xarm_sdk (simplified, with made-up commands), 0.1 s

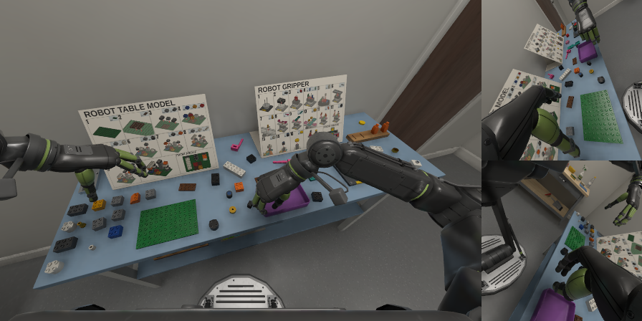R 326 -87 939, 0 1 -100, -25 97 0, 18, tips 15 31 125, 24 63 125, 6 63 125, -10 40 66, -21 39 59. L 339 298 1040, 0 1 -100, -63 77 1, 96, tips 15 12 123, 21 -106 124, 4 -106 125, -13 -107 122, -28 -104 102. Base. Head 0 49. Camera 102 -7 1401, 66 0 -75, 0 -100 0
right.set_servo_cartesian([326.1, -87.5, 939.2, 179.7, 0.1, -165.3])
right.set_gripper_position(155)
right.move_thumb(14.7, 30.6, 124.7)
right.move_index(23.7, 63.1, 125.4)
right.move_middle(6.3, 63.3, 125.1)
right.move_ring(-9.7, 40.2, 65.9)
right.move_little(-21.5, 39.4, 59.3)
left.set_servo_cartesian([338.8, 298.4, 1040.2, 179.4, 0.2, -140.7])
left.set_gripper_position(850)
left.move_thumb(15.1, 12.0, 123.1)
left.move_index(21.1, -105.7, 124.2)
left.move_middle(4.0, -106.2, 125.3)
left.move_ring(-12.5, -106.9, 121.5)
left.move_little(-28.1, -104.4, 102.2)
base.move(0.0, 0.0, 0.0)
head.move(0.0, 48.7)

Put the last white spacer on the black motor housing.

right.set_servo_cartesian([324.9, -83.6, 940.1, 179.9, 0.2, -165.3])
right.set_gripper_position(152)
right.move_thumb(14.8, 30.7, 124.7)
right.move_index(23.6, 62.7, 125.6)
right.move_middle(6.2, 62.5, 125.3)
right.move_ring(-9.7, 40.5, 65.6)
right.move_little(-21.3, 39.5, 59.3)
left.set_servo_cartesian([337.3, 302.7, 1039.4, 179.6, 0.1, -140.6])
base.move(-11.3, 27.1, -0.8)
head.move(-0.1, 48.7)
